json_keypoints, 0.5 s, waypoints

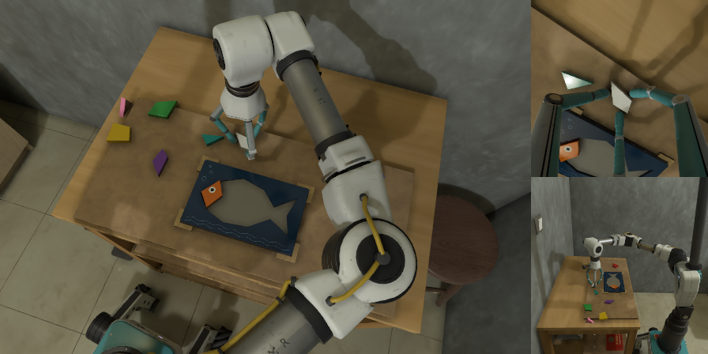R 636 -91 29, 0 0 -100, 21 -98 0, 40, tips 0 -26 199, 23 13 199, -23 13 199. Base. Camera 292 -288 734, 37 15 -92, 44 -90 3
{"arm": {"points": [635.9, -91.6, 148.5, 629.3, -61.9, 28.6, 641.8, -120.5, 28.4], "thumb": [0.0, -26.2, 199.4], "index": [23.0, 12.8, 199.3], "middle": [-23.0, 13.1, 199.3]}, "base": [0.0, 0.0, 0.000]}

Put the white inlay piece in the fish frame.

{"arm": {"points": [635.9, -91.7, 146.9, 630.4, -66.9, 27.0, 640.8, -115.7, 26.8], "thumb": [0.0, -21.2, 199.4], "index": [19.0, 10.8, 199.3], "middle": [-19.0, 11.1, 199.3]}, "base": [-0.1, 0.1, 0.000]}
